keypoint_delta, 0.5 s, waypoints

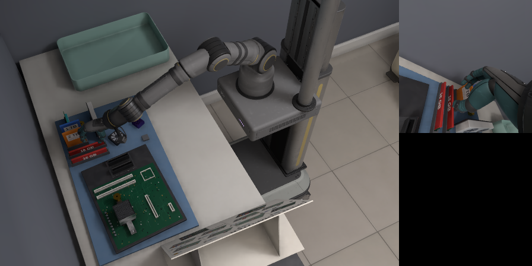R -390 1263 881, -27 96 1, -96 -27 3, 38, tips 13 14 104, 20 65 105, 5 65 105. Base. Camera 1398, -2 81 58, 100 2 0

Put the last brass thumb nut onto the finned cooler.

R500500500504501501495499501t500500500i500500500m500500500 B500427502
